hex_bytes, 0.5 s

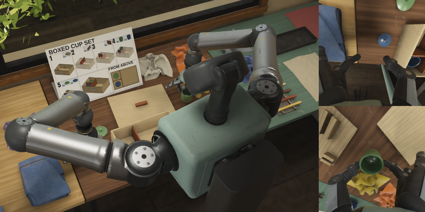R 216 1471 1267, -1 100 0, -94 -1 33, 51, tips 0 -36 145, 23 100 132, 0 32 147, -23 89 140. L -211 1408 882, 0 100 1, 90 -1 43, 55, tips 0 37 145, 23 -103 129, 0 -35 146, -23 -102 129. Base. Camera 1554, 4 78 62, 100 -5 0

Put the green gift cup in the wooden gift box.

8198094D9800800800B59800800800800800800800800800800800800800800800800800800900800800800800800800800800800800800800800800800
